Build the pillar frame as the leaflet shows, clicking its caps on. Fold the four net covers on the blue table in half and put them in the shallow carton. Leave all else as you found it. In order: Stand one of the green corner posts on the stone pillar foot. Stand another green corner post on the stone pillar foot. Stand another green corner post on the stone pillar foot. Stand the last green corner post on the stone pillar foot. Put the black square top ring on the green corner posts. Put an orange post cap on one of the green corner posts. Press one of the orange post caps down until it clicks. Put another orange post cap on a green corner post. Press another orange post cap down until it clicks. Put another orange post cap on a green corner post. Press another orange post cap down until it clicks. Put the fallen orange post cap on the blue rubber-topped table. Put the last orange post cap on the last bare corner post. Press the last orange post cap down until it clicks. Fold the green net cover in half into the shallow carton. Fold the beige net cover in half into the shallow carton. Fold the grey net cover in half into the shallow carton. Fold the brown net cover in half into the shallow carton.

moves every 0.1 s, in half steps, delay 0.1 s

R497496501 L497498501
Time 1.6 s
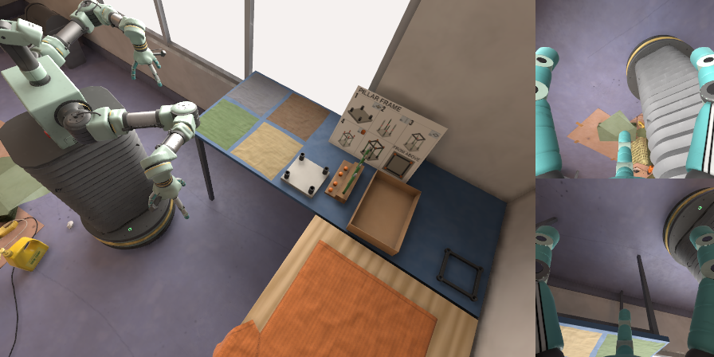C558 R430738370500600500430500571142t500418647i571541647m429541647e437694437 L368737545500600500570500429142t500582647i571459647m429459647e308683581

R497494501 L497494501
R497484501e500490504 L497484501e503488499
R498470499e500476504 L496470498e503474499
R498452499e500458504 L496452498e503458499
R496440498e500446504 L496440498e503446499
R496430500e498438504 L498432499e501438498
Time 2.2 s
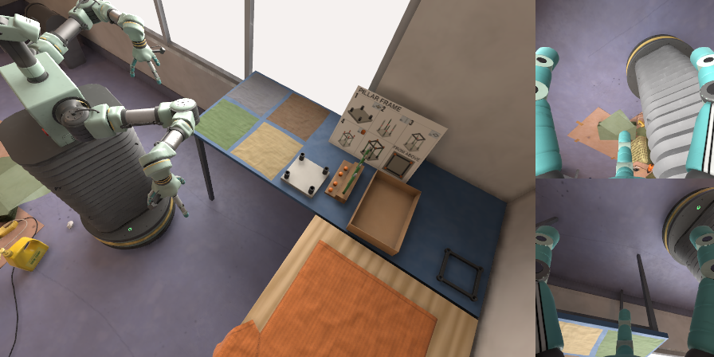C558 R430733370500600500430500571142t500418647i571541647m429541647e437690437 L368732545500600500570500429142t500582647i571459647m429459647e308679581

R497436501e500444504 L497436501e501442498
R497442501e500448504 L497444501e503446499
R497442501e500448504 L497444501e503446499
R497440501e500448504 L497442501e503444499
R496438500e500446504 L496438498e503444499
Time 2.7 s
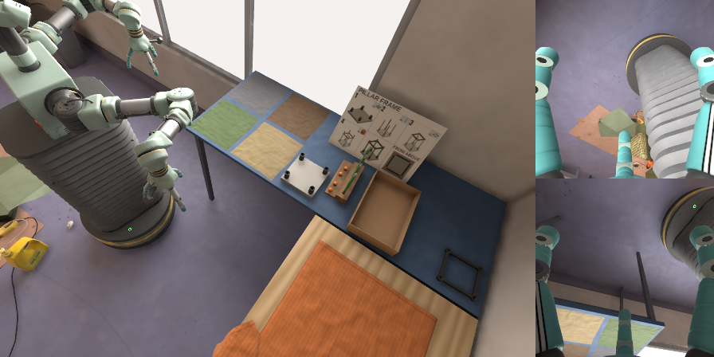C558 R430721370500600500430500571142t500418647i571541647m429541647e437678437 L368719545500600500570500429142t500582647i571459647m429459647e308667581

R496440498e500448504 L496440498e503446499
R496444498e500450504 L496444498e503448499
R498444499e500450504 L497446501e503448499
R497442501e500448504 L497444501e503446499
R497442501e500448504 L497442501e503444499
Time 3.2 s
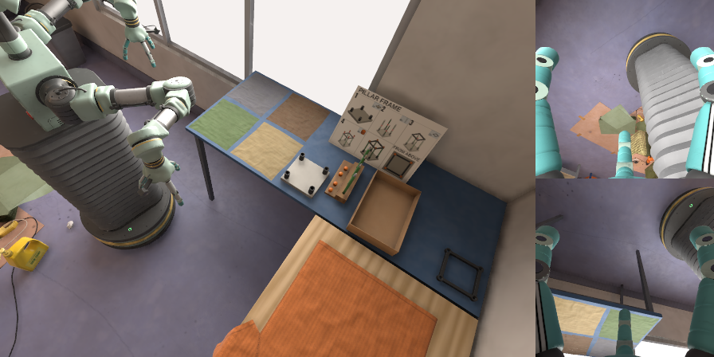C558 R430709370500600500430500571142t500418647i571541647m429541647e437666437 L368708545500600500570500429142t500582647i571459647m429459647e308656581

R497446501e500454504 L496448500e502448501
R496460500e500466504 L496460500e502460501
R496476500
hold
hold
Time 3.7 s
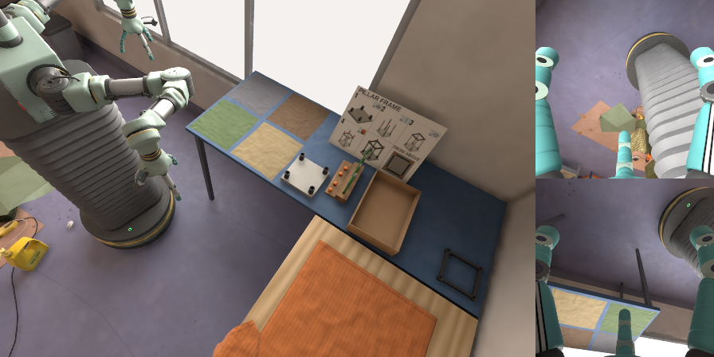C558 R430701370500600500430500571142t500418647i571541647m429541647e437657437 L368700545500600500570500429142t500582647i571459647m429459647e308646581

hold
hold
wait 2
R498494499
R498492499500502500500
R496488498496504503500
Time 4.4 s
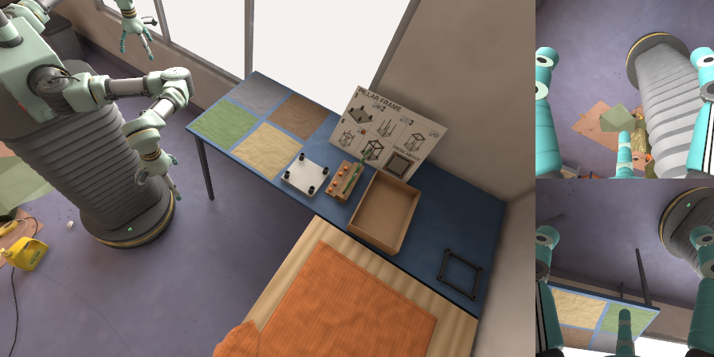C558 R430701370500600500430500571142t500418647i571541647m429541647e437657437 L368700545500600500570500429142t500582647i571459647m429459647e308646581

R495482497493508505500
R493474496489510508500
R491464495485514510500
R490456497482520513500e498526517
R489448499476524515500e498536521
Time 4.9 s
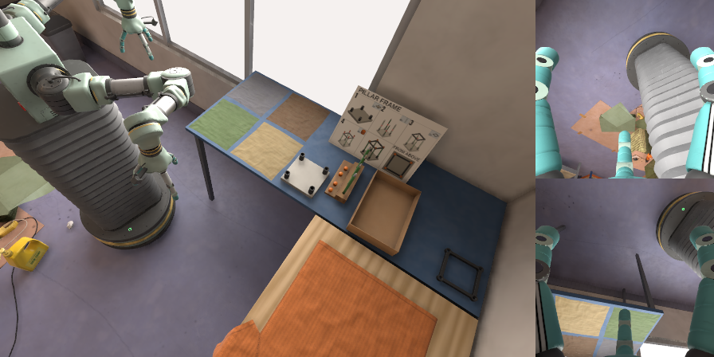C558 R430697369495600494435501576142t500418647i571541647m429541647e437657438 L368700545500600500570500429142t500582647i571459647m429459647e308646581

R492442502471528516500
R493434505464532517500
R493426512459538517500
R493418521453542516500e490546531
R495412531446546512500e488554530
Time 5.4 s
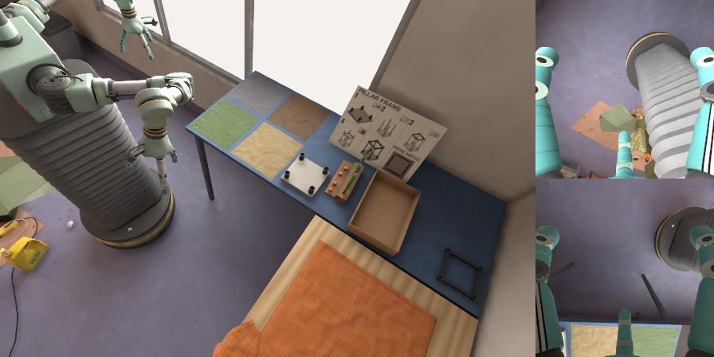C558 R428684370480594474452514587142t500418647i571541647m429541647e436664443 L368700545500600500570500429142t500582647i571459647m429459647e308646581

R497410544439548508500e486562531
R499408556430550504500e482566534
R500408572423550500500e480570530
R502410590415550493500
R503414606408550485500
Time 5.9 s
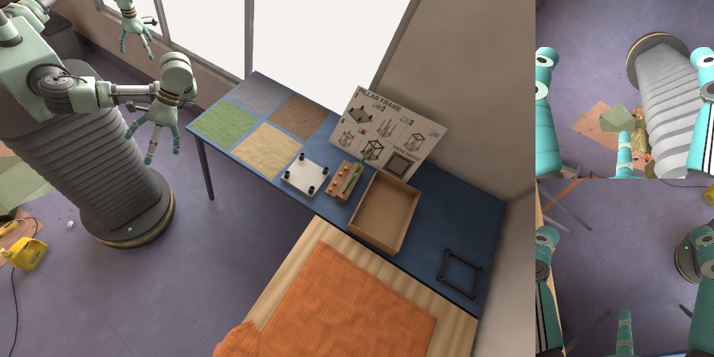C558 R428665379462573444481553583142t500418647i571541647m429541647e433676449 L368699545500600500570500429142t500582647i571459647m429459647e308646581

R504424624400546476500
R501436643394540466500e461586531
R497452659387534458500
R493466671379528447500
R490478676369522439500 L496496498
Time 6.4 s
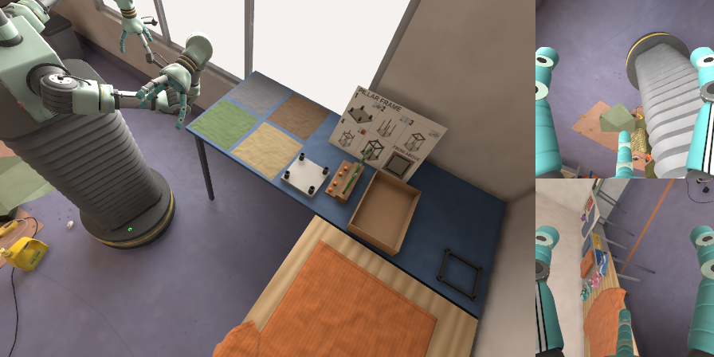C558 R429651406451530418516595526142t500418647i571541647m429541647e427693454 L368700545500600500570500429142t500582647i571459647m429459647e308646581

R488486671362516436500
R484494666356514435500
R470500667350520436500e486552458
R442504673356532439500e495534459
R412506678375550440500
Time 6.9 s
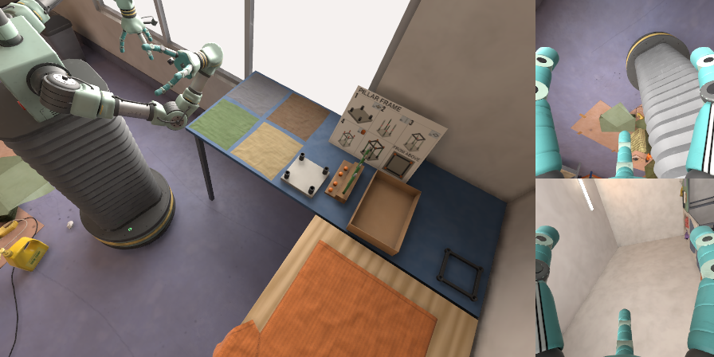C558 R425647442440470426551557436142t500418647i571541647m429541647e420709451 L368699545500600500570500429142t500582647i571459647m429459647e308646581

R386506675400562433500
R368512667419564414500
R361522650423554393500
R372538622420542383500
R395554591418538382500
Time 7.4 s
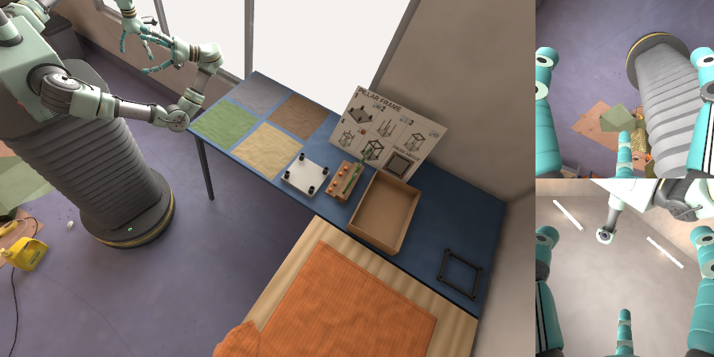C558 R401651478404481477527474407142t500418647i571541647m429541647e424706445 L368699545500600500570500429142t500582647i571459647m429459647e308645581

R423568563422538386500e555388466
R453578545428542393500e549386463
R480584530434546399500e541392461
R504586518442550405500e533398459
R525584509449552412500e526408455
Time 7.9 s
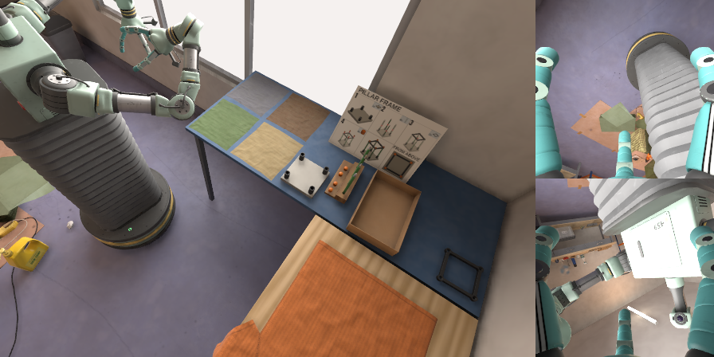C558 R389669491413549495465431437142t500418647i571541647m429541647e434685440 L368699545500600500570500429142t500582647i571459647m429459647e308646581

R540576501457552418500e521412457
R551568493463552424500e515422458
R559560486470550429500e511432458
R564550482476548435500e508438459
R564542477481546442500e506446460
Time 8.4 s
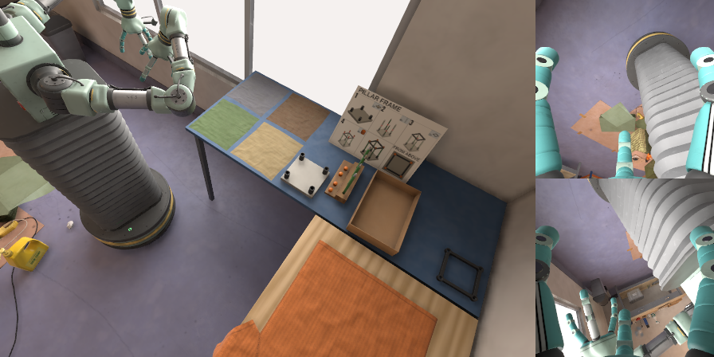C558 R400686491451587500415452479142t500418647i571541647m429541647e438669430 L368699545500600500570500429142t500582647i571459647m429459647e308646581

R562534477487542448500e503454461
R558526476490538454500e501460464
R553520476492532460500e500464470
R546516477494528465500e499470477
R540510480495524470500e499472477
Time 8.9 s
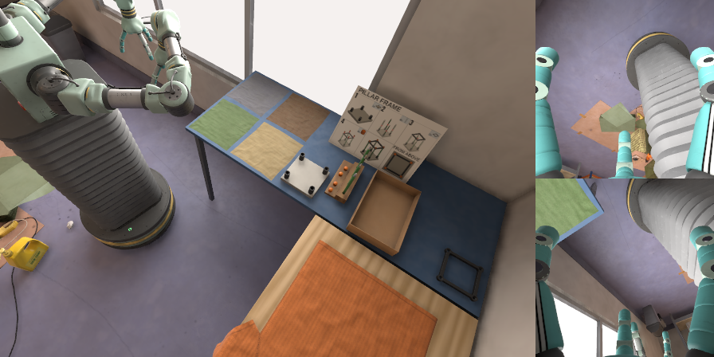C558 R414693486484599501402484508142t500418647i571541647m429541647e439659422 L368699545500600500570500429142t500582647i571459647m429459647e308646581

R532506483497520476500
R524506485499516481500
R517502489500510487500
R509500491500506491500
hold
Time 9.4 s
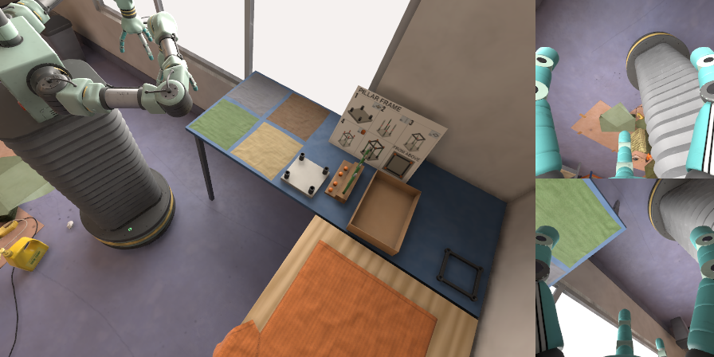C558 R420695483499600500402499521142t500418647i571541647m429541647e438655418 L368699545500600500570500429142t500582647i571459647m429459647e308646581

R498498499
hold
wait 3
R494494499
hold
hold
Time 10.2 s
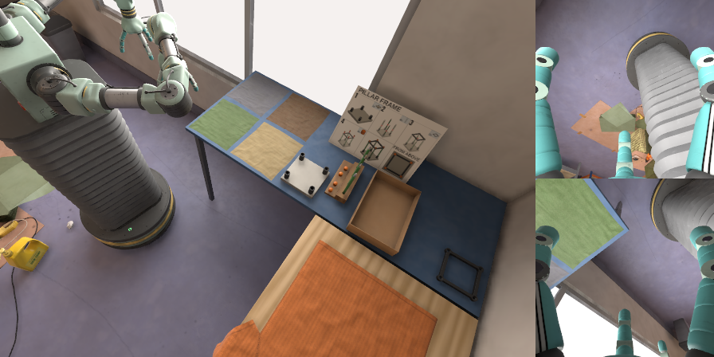C558 R421695483500600500402500521142t500418647i571541647m429541647e438655417 L368699545500600500570500429142t500582647i571459647m429459647e308646581

hold
R496496500
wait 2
L494498503497494501500
L491500509495486502500
L485502515492476502500
L481504519489468503500
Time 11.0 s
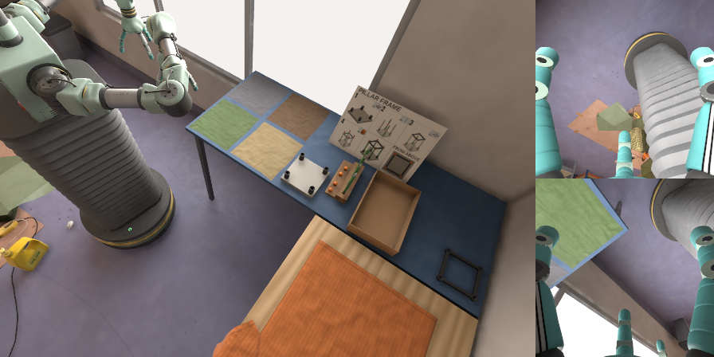C558 R420694483500600500402500521142t500418647i571541647m429541647e438654417 L367700546499600498573499432142t500582647i571459647m429459647e307646581

L479506523486462504500
L477506522486460504500
L476506524486458504500
L477504522486458504500
L479506523486458506500
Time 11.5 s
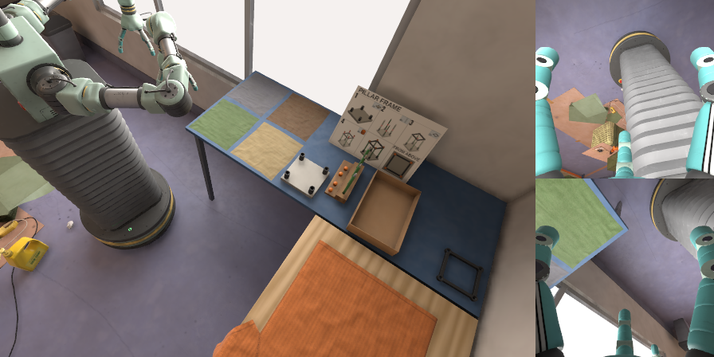C558 R420694483500600500402500521142t500418647i571541647m429541647e438654417 L364701550498599489589497454142t500582647i571459647m429459647e301650584

L479506523486460506500
L479506523486460504500
L477506522486460504500
L476506524486460504500
L476506524486460506500
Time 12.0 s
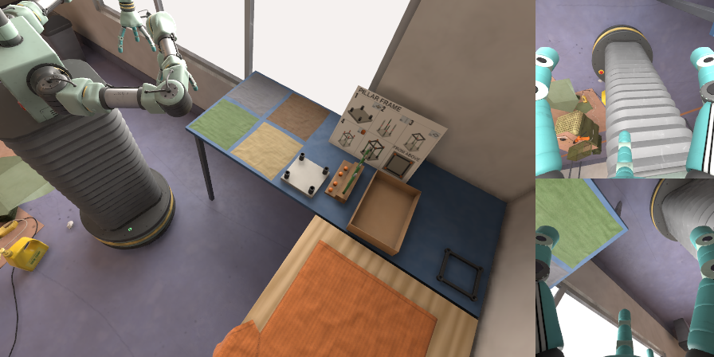C558 R420694483500600500402500521142t500418647i571541647m429541647e438654417 L360703554499598478598497482142t500582647i571459647m429459647e294656587

L477506522486460506500
L477506522486460506500
L477506522488460505500
L477506522488460505500
L477506522486460504500
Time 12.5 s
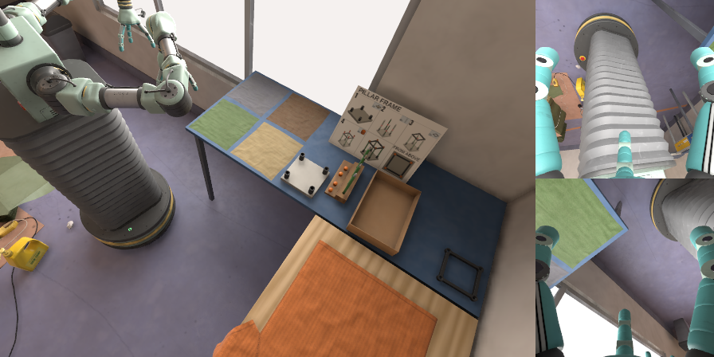C558 R420694483500600500402500521142t500418647i571541647m429541647e438654417 L356704559503595469599500511142t500582647i571459647m429459647e286661589

L477506522486458504500
L477506522486458504500
L477506522486460504500
L477506522486460506500
L477506522486460506500
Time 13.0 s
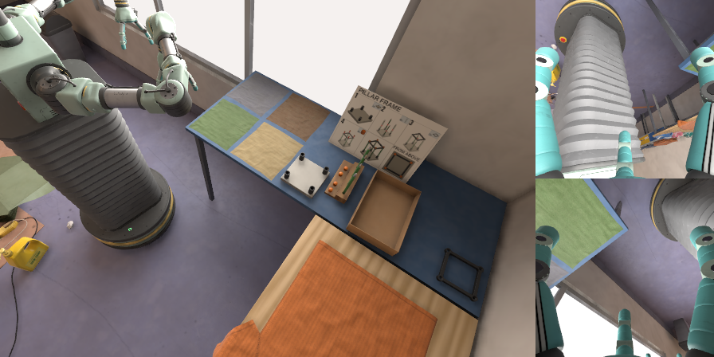C558 R420694483500600500402500521142t500418647i571541647m429541647e438654417 L352706564510592462592506539142t500582647i571459647m429459647e277666590

L477506522486460506500
L478506520486460504500
L478506520486460504500
L478506520486460504500
L476506519486460506500
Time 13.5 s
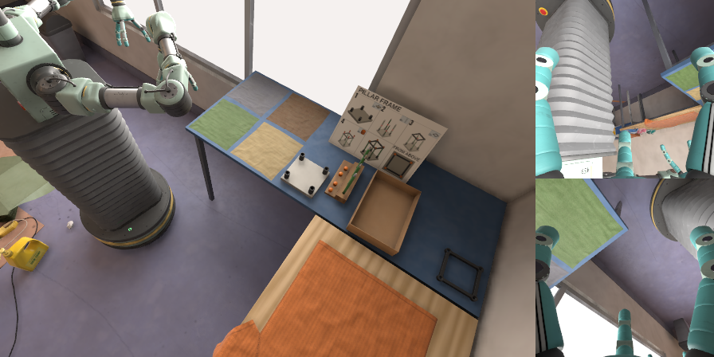C558 R420694483500600500402500521142t500418647i571541647m429541647e438654417 L348707568518588457577514562142t500582647i571459647m429459647e269670590

L476506519486460506500
L478506520486458504500
L478506520488460505500
L480504516489466503500
L484502512491474504500
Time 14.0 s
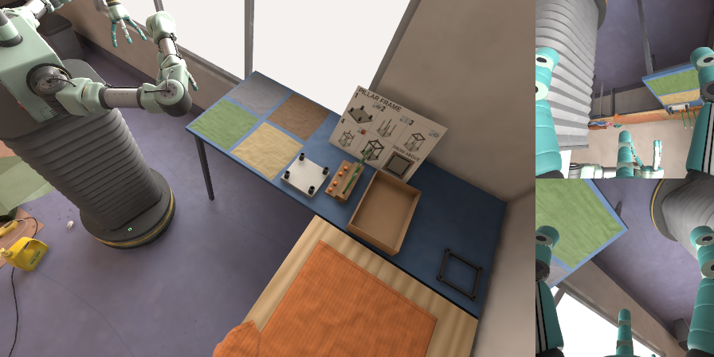C558 R420694483500600500402500521142t500418647i571541647m429541647e438654417 L344709573528585455556524580142t500582647i571459647m429459647e259674589

L489500508495484502500
L496498503497492501500
hold
L499498497
hold
hold
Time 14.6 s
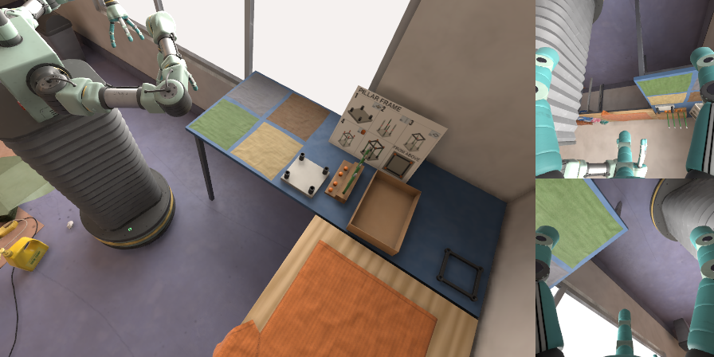C558 R420694483500600500402500521142t500418647i571541647m429541647e438654417 L342710574531584455548527584142t500582647i571459647m429459647e256675588

hold
hold
L497496496e507510499
Le504506500
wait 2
L499496497
hold
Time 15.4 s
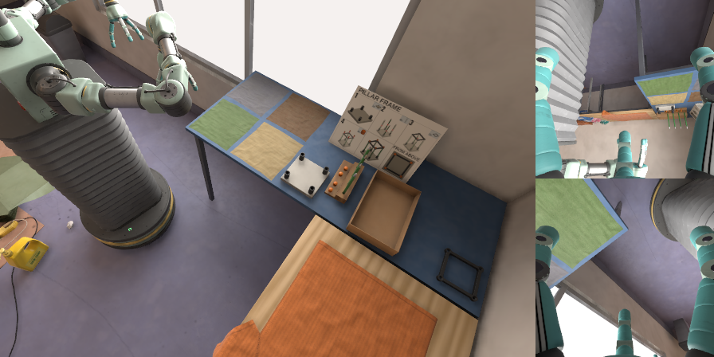C558 R420694483500600500402500521142t500418647i571541647m429541647e438655417 L342709574531584455548527584142t500582647i571459647m429459647e256675588

hold
B500499500
B501495501
B502490501
B503483502
B504478502
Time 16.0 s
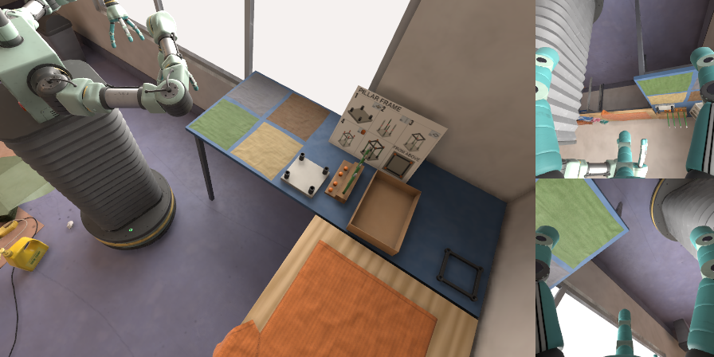C558 R422694482500600500402500521142t500418647i571541647m429541647e440655417 L343709573532583455547527584142t500582647i571459647m429459647e257675587

B505472503
B506467504
B507461505
B508457505
B509452505
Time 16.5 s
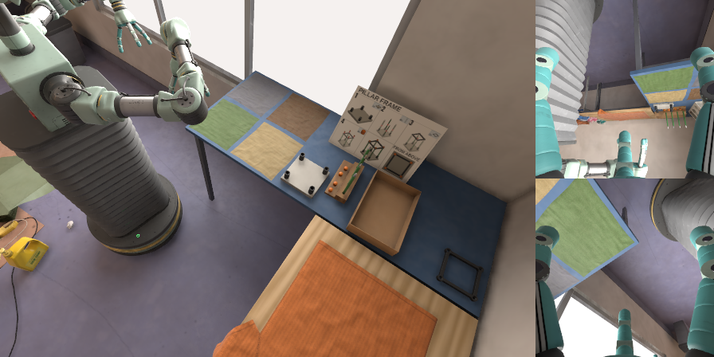C558 R435694474500600500402500520142t500418647i571541647m429541647e453655409 L356709564532584455546527584142t500582647i571459647m429459647e268675578

B510448506
B510444506
B511440506
B511437507
B512434508
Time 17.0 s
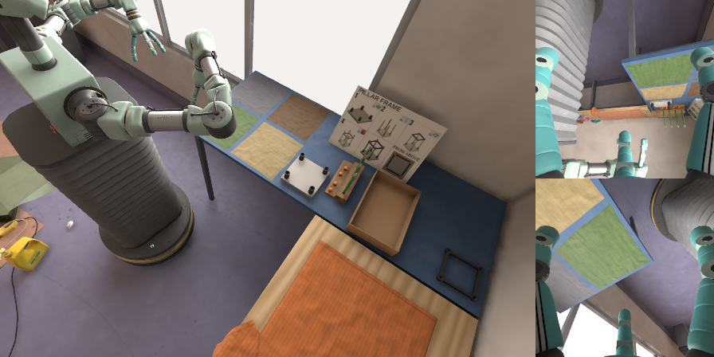C558 R459694460500600500402500517142t500418647i571541647m429541647e476655397 L377709548533584456544527585142t500582647i571459647m429459647e288675561

B513431508
B514428508
B514427508
B513426508
B514425508
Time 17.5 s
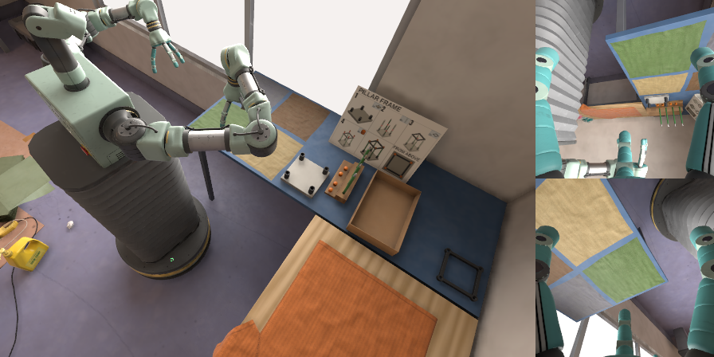C558 R489694444500600500401500515142t500418647i571541647m429541647e508655381 L405709530534584457542527587142t500582647i571459647m429459647e315675540

B514424509
B514424509
B514424509
B514425508
B514427508
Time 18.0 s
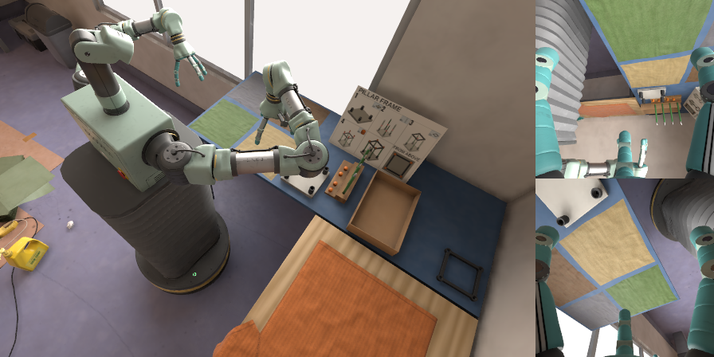C558 R522694427500600500401500511142t500418647i571541647m429541647e543655365 L435709510535584458539527588142t500582647i571459647m429459647e345675518

B513429508
B513431508
B512433508
B512436507
L496498498 B511440507
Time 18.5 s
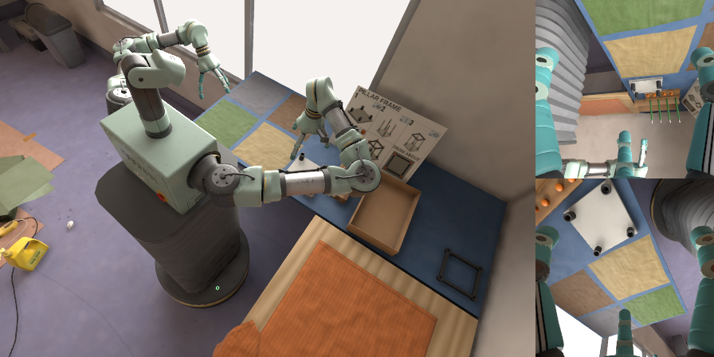C558 R553694413500600500400500509142t500418647i571541647m429541647e576655351 L464709493537584459537527589142t500582647i571459647m429459647e374675498

B510443506
B510447506
B509452505
B508457505
B507461505
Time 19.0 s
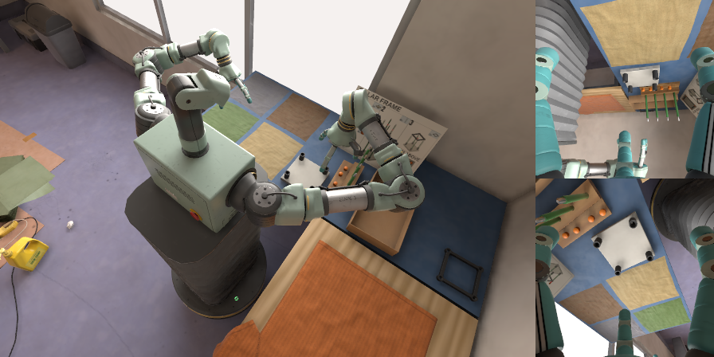C558 R577695402500600500400500507142t500418647i571541647m429541647e602655341 L487709481537584460535527590142t500582647i571459647m429459647e397675484

B506466504
B505472503
B504477502
B503483502
B502489502
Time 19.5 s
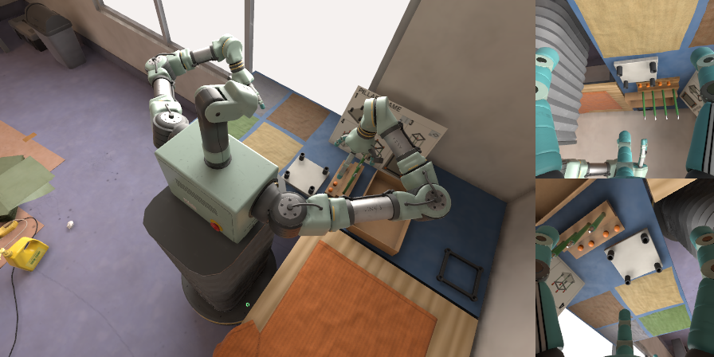C558 R590694396500600500400500505142t500418647i571541647m429541647e617655335 L499709474538584461534527590142t500582647i571459647m429459647e410675475

B501494501
hold
hold
hold
hold
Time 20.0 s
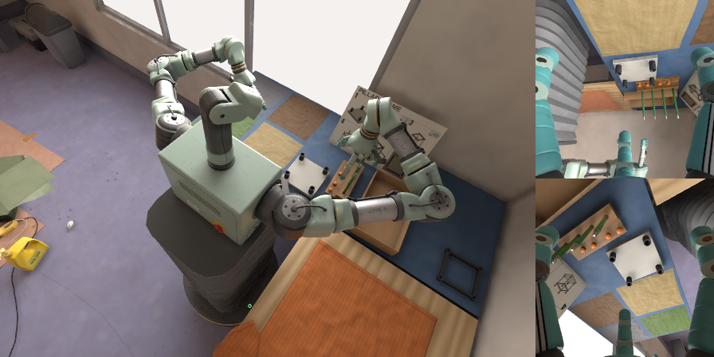C558 R592694396500600500400500505142t500418647i571541647m429541647e620655334 L500709473538584461533527590142t500582647i571459647m429459647e413675473

hold
hold
B505497501
B515492504
B527486507
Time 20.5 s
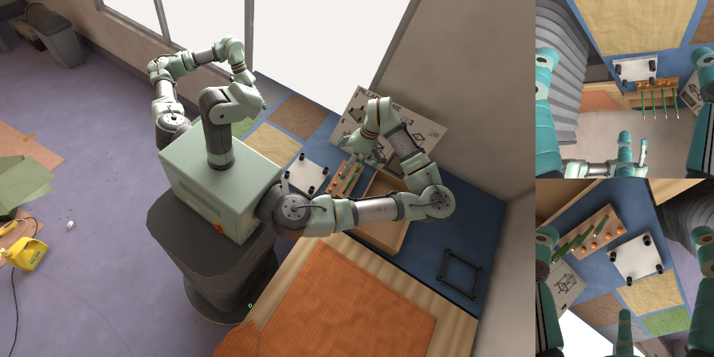C558 R592694396500600500400500505142t500418647i571541647m429541647e621655335 L500709473538584461533527590142t500582647i571459647m429459647e413675474

B533483508
B530483507
B519489505
hold
hold
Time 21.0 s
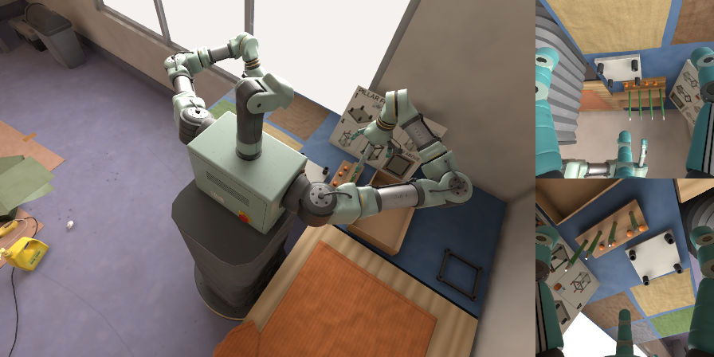C558 R608696407499600499400499503142t500418647i571541647m429541647e635655345 L514710482538584461531528591142t500582647i571459647m429459647e424675479

hold
hold
hold
hold
hold
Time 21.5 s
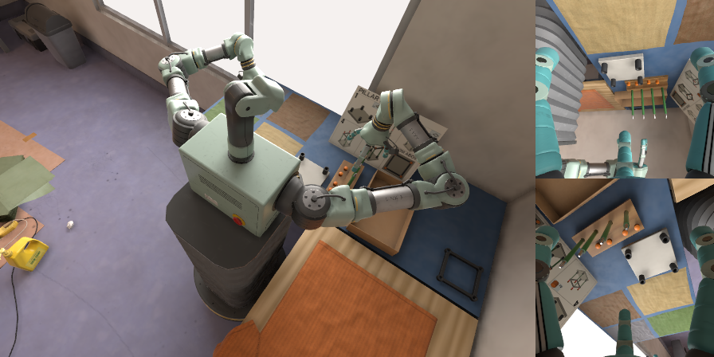C558 R604694405500600500400500503142t500418647i571541647m429541647e634655345 L510709480539584461531527591142t500582647i571459647m429459647e423675478

hold
hold
hold
hold
hold
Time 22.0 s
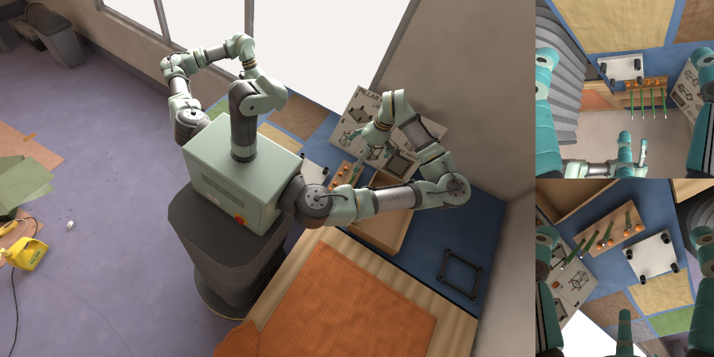C558 R604694405500600500400500503142t500418647i571541647m429541647e635654344 L511709480539584462531527591142t500582647i571459647m429459647e424675479

hold
R500504496t500508500i493496500m507496500
R499508493t500512500i490494500m510494500
R498516490t500511500i490494500m510494500
R498522490t500509499i491495499m509495499 L497496496
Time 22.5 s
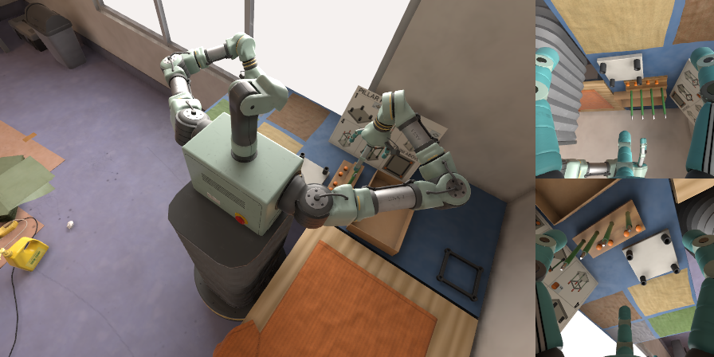C558 R605695405500600500400500503129t500428647i563536647m437536647e635655344 L511709481539584461531527591142t500582647i571459647m429459647e424675479

R501526489t500506500i491495500m509495500
R501528489t500505500i491495500m510495500
R502528488t500505500i490494500m510494500
R500530487t500507500i490494500m510494500
R499530488t500508500i490494500m510494500
